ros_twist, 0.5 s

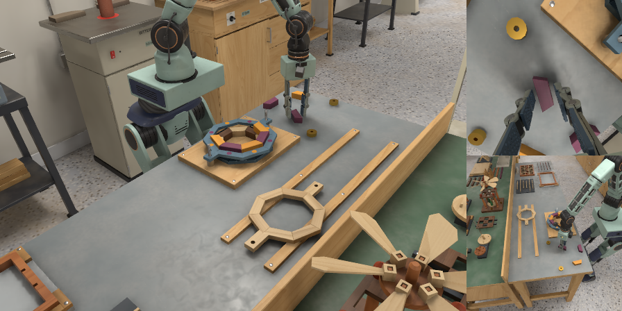R 408 181 35, 0 -1 -100, -58 -82 1, 38. Base. Camera 1081 -785 662, -59 58 -56, 73 68 -5

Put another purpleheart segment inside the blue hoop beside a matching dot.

twist: {linear: {x: 0.000, y: 0.000, z: -0.002}, angular: {x: 0.00, y: 0.00, z: 0.00}}
gripper: {position: 0.012}
cmd_vel: {linear: {x: 0.000, y: 0.000}, angular: {z: 0.000}}
